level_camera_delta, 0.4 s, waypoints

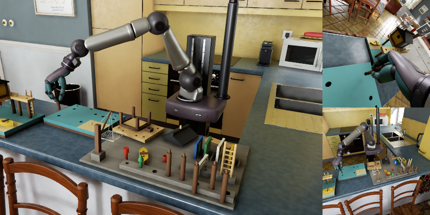R -438 385 1062, 0 100 0, -92 0 -40, 4, tips 16 36 124, 24 54 125, 7 56 126, -10 43 56, -22 42 51. Base. Camera 496, 1 36 93, 100 -3 0

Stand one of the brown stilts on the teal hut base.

R500516500502500507496t500516494i499494498m499490495r500500500l500500500 B500500500
